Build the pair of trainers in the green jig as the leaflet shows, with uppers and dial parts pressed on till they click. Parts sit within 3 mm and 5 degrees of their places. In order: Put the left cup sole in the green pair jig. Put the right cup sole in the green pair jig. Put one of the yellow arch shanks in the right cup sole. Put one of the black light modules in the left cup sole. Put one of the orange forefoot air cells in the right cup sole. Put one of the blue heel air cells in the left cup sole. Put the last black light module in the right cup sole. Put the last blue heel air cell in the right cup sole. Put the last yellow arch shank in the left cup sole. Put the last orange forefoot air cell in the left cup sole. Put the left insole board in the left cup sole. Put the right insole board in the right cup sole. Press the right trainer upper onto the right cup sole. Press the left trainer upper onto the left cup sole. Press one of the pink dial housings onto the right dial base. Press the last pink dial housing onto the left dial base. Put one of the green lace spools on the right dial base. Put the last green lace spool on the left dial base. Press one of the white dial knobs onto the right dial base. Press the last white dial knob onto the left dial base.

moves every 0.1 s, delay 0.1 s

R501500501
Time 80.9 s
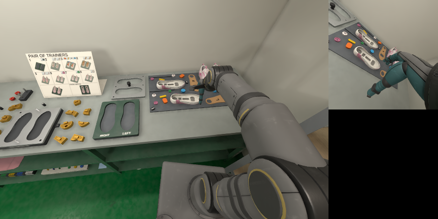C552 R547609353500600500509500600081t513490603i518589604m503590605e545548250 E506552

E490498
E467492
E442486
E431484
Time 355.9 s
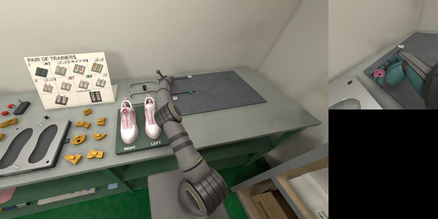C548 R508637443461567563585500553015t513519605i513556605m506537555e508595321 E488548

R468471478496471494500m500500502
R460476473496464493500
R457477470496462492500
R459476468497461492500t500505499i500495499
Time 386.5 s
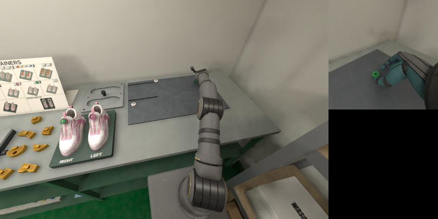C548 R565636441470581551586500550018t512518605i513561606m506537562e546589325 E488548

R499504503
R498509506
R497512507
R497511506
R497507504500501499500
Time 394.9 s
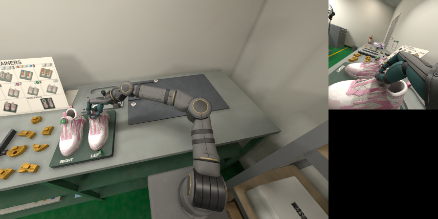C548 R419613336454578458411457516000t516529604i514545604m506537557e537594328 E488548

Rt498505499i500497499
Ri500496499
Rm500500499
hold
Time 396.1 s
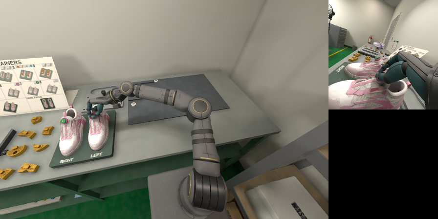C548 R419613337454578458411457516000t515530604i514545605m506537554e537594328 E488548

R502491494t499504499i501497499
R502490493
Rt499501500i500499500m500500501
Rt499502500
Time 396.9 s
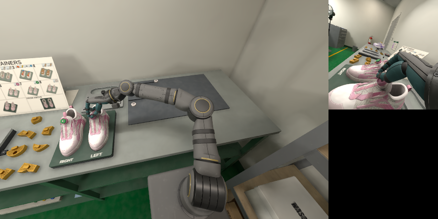C548 R420610334454578458411457516000t513532604i514544606m505536561e538591327 E488548

R500499500490502495500t500503500
R500499500489502495500t500506498i501493498m500500499
R500500500492502496500t500507497i501492497m500500497
Rt501505498i501494498
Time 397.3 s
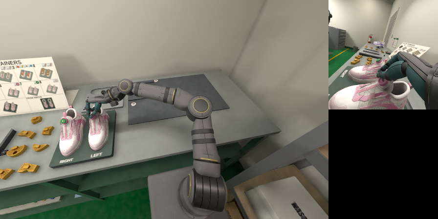C548 R420610334457576451410463521000t513534605i514543605m505536562e537591327 E488548

Rm501500497
Rt501505499
R501499500t501504498i501496498m500500498
R501496497
R501491494501501499500i501496499
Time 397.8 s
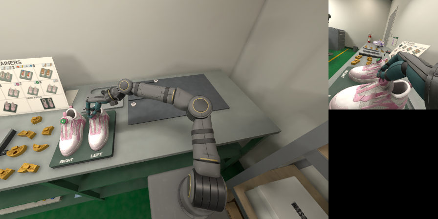C548 R420610334457576450410464522000t513534605i514542605m506536558e537590326 E488548

R500483491503503496500t500502499i500499500m500500501
R498477489506506492500t500497500i499504500m500500503
R493475490510510485500t500492500i499509500m500500505
R488476493514514480500t500497500i499505500
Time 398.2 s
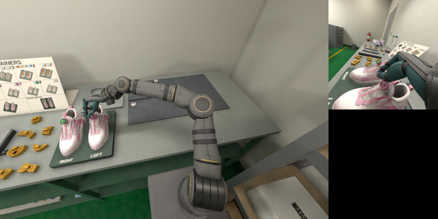C548 R420605331459579454409467524000t513533604i514543606m505536559e537584323 E488548

R485477495517517477500t500494500i499509499
R484477496518518477500t500498501i499504500
R484476497518518477500t500493500i499508500
R485476498517517478500t500497500i499504500
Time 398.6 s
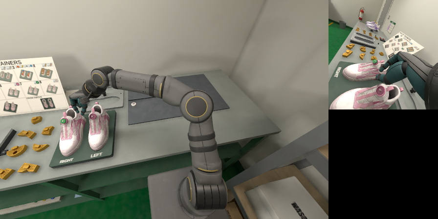C548 R415598330476594477408486537004t513527604i513551605m505536563e525566308 E488548

R487479498515515481500t500492500i500508500
R491485499512512486500t500493500i500507500
R495493499507507492500
hold
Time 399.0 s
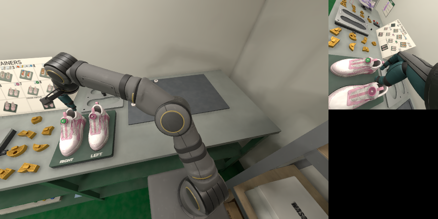C548 R411590330497600497415499552015t512520604i513559605m505536563e509565298 E488548

hold
hold
hold
R501499501
R501499501
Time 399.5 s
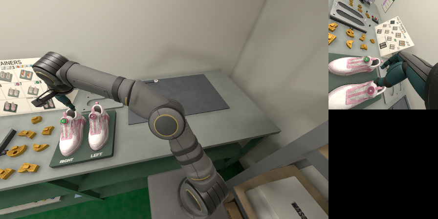C548 R410590330500600500416500555019t512517604i513561605m505536563e506566296 E488548

E509502
E531509
E563518
E597528
E624536
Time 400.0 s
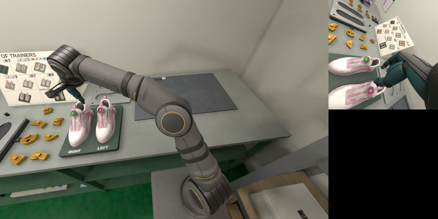C550 R422589340500600500422500563019t512517604i513562605m505536563e513565296 E494550

E640541
E644542
E633539
E610532
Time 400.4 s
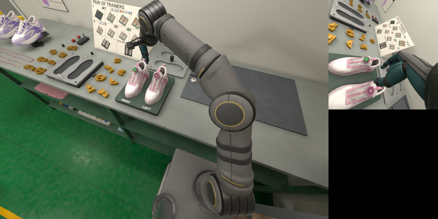C559 R493586368500600500468500595019t512517604i513562605m505536563e548562283 E526559

E577522
hold
hold
hold
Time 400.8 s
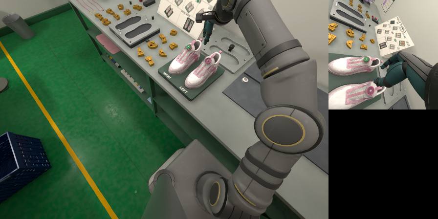C566 R547584363500600500507500600019t512517604i513562605m505536563e565559263 E549566

hold
hold
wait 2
B500502500
B499507500
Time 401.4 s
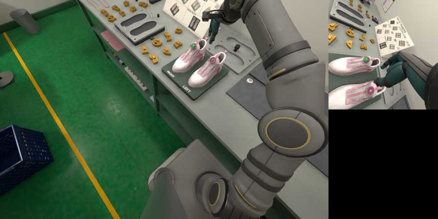C566 R550584362500600500509500600019t512517604i513562605m505536563e565559262 E550566

B498515500
B497524500
B496532500
B495540501
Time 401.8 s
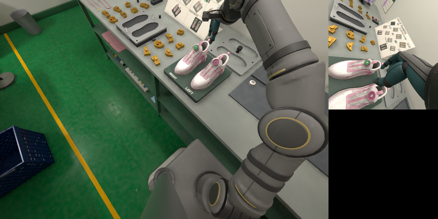C566 R550584362500600500509500600019t512517604i513561605m505536563e565559262 E550566

B494547501
B493553500
B493559500
B492563501
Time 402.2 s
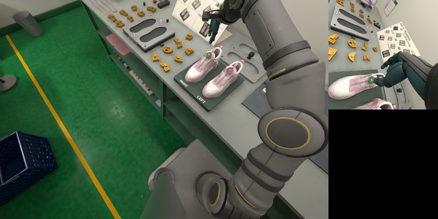C566 R550584362500600500509500600019t512517604i513561605m505536563e565559262 E550566

B492566501
B492569500
B491571500
B491571501
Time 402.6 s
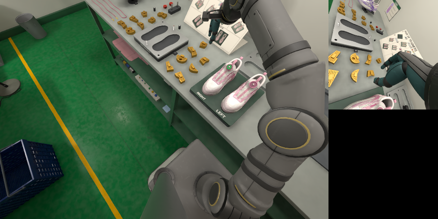C566 R550584362500600500509500600019t512517604i513562605m505536563e565559262 E550566

B491570501
B492568501
B492565500
B492560500
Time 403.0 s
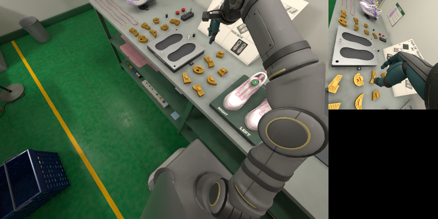C566 R550584362500600500509500600019t512517604i513562605m505536563e566559262 E550566

B493555501
B494550501
B495544500
B495536500
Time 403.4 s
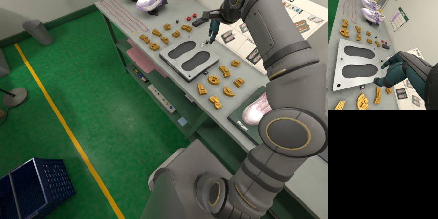C566 R550584362500600500509500600019t512517604i513562605m505536563e566559262 E550566

B496528500
B498519500
B499511500
R502499499500500500500 B498505500
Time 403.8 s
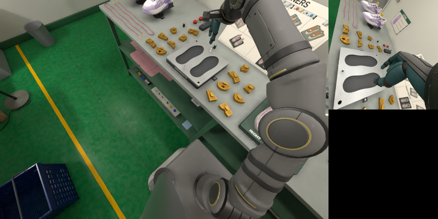C566 R550584362500600500509500600019t512517604i513562605m505536563e566559261 E550566

B493506500
B486511500
B477519500
B469526501
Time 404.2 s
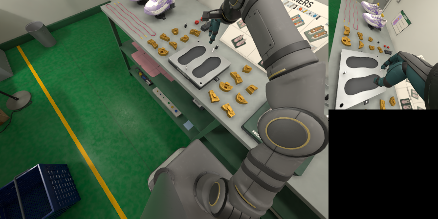C566 R550584362500600500509500600019t512517604i513562605m505536563e565560262 E550566

B463531501
B458535500
B453539500
B450542500
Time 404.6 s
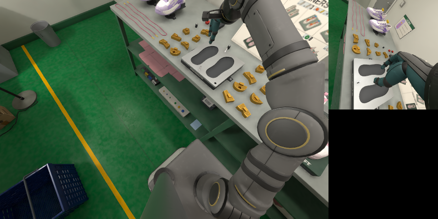C566 R550584362500600500509500600019t512517604i513562605m505536563e561559262 E550566

B448544500
B448544500
B449543501
B452541501
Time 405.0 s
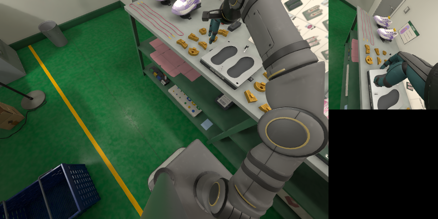C566 R550584362500600500509500600019t512517604i513562605m505536563e566559262 E550566

B455538500
B460534500
B467529500
B474522500
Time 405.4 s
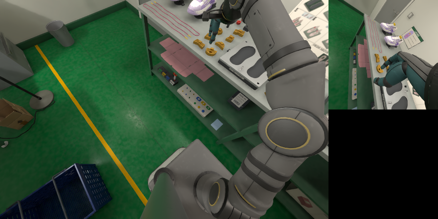C566 R550583362500600500509500600019t512517604i513562605m505536563e564559262 E550566

B481515500
B489509500
hold
hold
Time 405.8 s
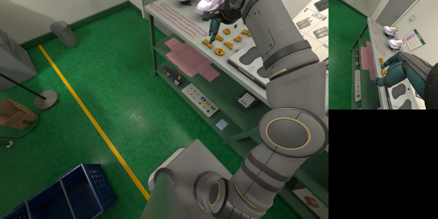C566 R550583362500600500509500600019t512517604i513562605m505536563e566559262 E550566

hold
hold
hold
hold
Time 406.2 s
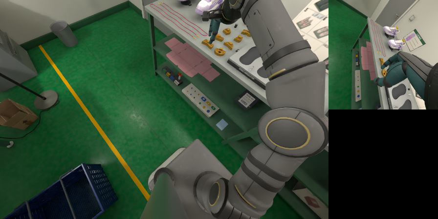C566 R550584362500600500509500600019t512517604i513562605m505536563e565559262 E550566

hold
E491500
E475499
E452499
E428498
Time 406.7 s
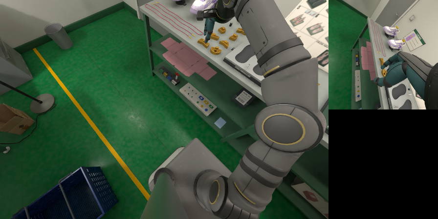C566 R543584365500600500503500600019t512517604i513562605m505536563e564559265 E547566

E403498
E381497
E361496
E345496
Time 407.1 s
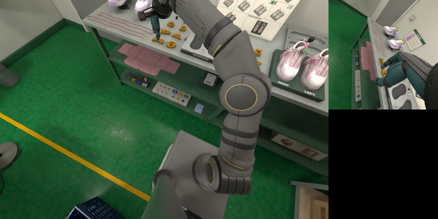C565 R475584367500600500455500589019t512517604i513562605m505536563e540560290 E518565

E332495
E324495
E319495
E318495
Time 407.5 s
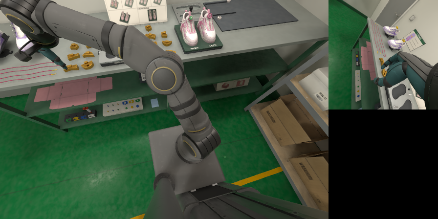C564 R399584322500600500411500545019t512517604i513562605m505536563e498560300 E481564

E322496
E330496
E342496
E358496
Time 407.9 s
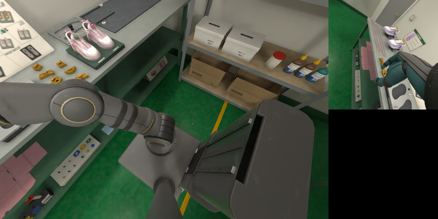C563 R366585224500600500404500470019t512517604i513562605m505536563e452560277 E438563

E377497
E399497
E423498
E449498
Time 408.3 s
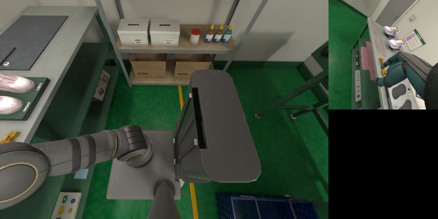C562 R388585156500600500432500427019t512517604i513562605m505536563e437561245 E408562

hold
hold
hold
hold
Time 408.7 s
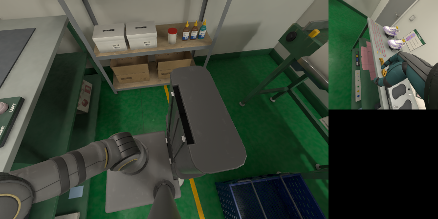C562 R398585141500600500442500418019t512517604i513562605m505536563e435561236 E400562

hold
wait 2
R491500515500503500500
R480500531500506500500
R466500553500510500500
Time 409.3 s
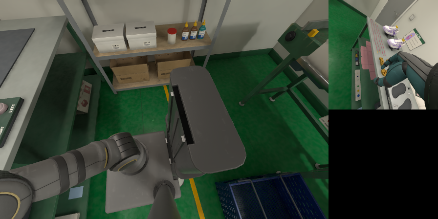C562 R396585145500600500440500420019t512517604i513562605m505536563e435559240 E400562

R456501568500514500500
R451503577500516500500
R449503580500516500500
R450503580500516499500
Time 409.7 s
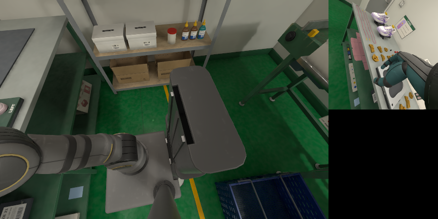C562 R382586167500600499428499430019t512517604i513562605m505536563e438553252 E400562

R450502581501517499500
R454503583501518500500
R458504585501518500500e514494519
R466505588501519500500
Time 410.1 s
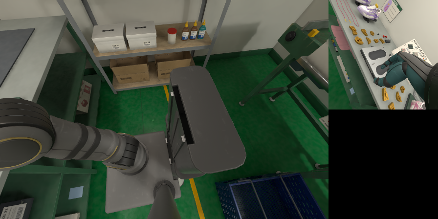C562 R364587196500600499415500447019t512517604i513562605m505536563e444549261 E400562

R472506590500521500500
R478506592500522500500
R481507592501522500500
R483508593501522500500
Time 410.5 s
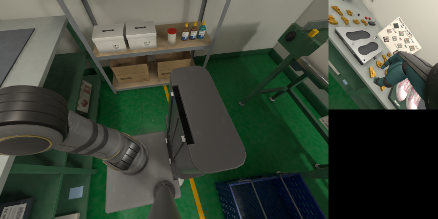C562 R354589228500600499405500470019t512517604i513562605m505536563e451546266 E400562

R486509593501522500500
R493512593500523499500
R500514592500523500500
R508519591501523500500
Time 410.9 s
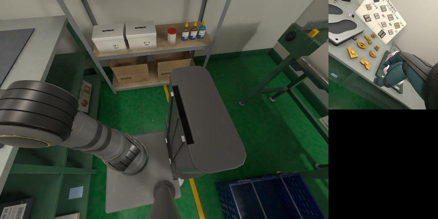C562 R350594266500600499400500501019t512517604i513562605m505536563e455546268 E400562

R515522590501522500500
R520524588501522499500
R523525588501522500500
R525527586501522500500
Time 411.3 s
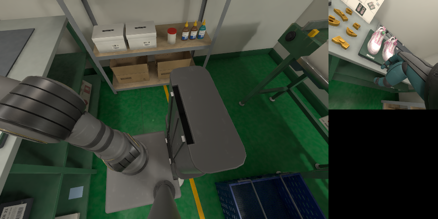C562 R355601294500600499403500525019t512517604i513562605m505536563e456546269 E400562

R528530584501522500500
R533535580500522499500
R538540575500521500500
R543545569500520500500e500504521
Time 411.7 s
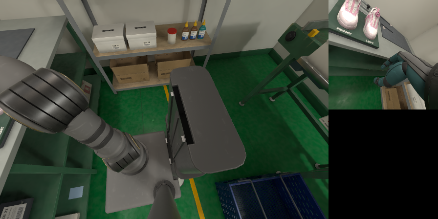C562 R366612324500600499414501551019t512517604i513562605m505536563e455546274 E400562

R546549564501519500500
R549551561501519500500
R550552559501519500500
R552553556501519499500
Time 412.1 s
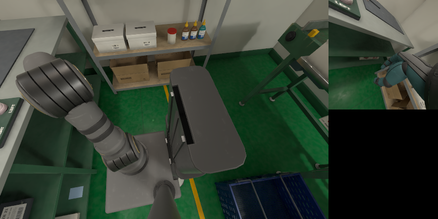C562 R383630348500600499428500570019t512517604i513562605m505536563e455548282 E400562

R554555553500518499500
R557557547501518499500
R559559542501518500500
R561560536501517500500
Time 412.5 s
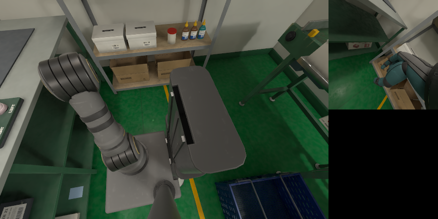C562 R403650366500600499446501584019t512517604i513562605m505536563e453553294 E400562

R563561533500517500500
R564561531500517500500
R563561530501516500500
R563563528501516499500
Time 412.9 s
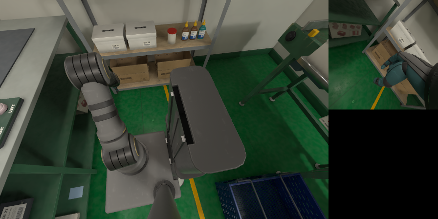C562 R428675380499600499468501595019t512517604i513562605m505536563e454566311 E400562

R561566525501516499500
R560569520501515499500
R559571515501514500500
R557572512501513500500
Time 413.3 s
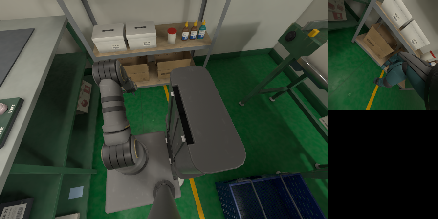C562 R448696387500600499484501599019t512517604i513562605m505536563e457579321 E400562

R555571510501513500500
R546561507501511500500
R534547505501509500500
R519527503
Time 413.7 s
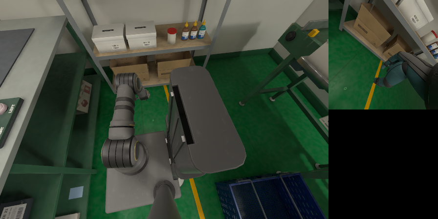C562 R467720390500600499499501600019t512517604i513562605m505536563e466601329 E400562

hold
hold
hold
hold
hold
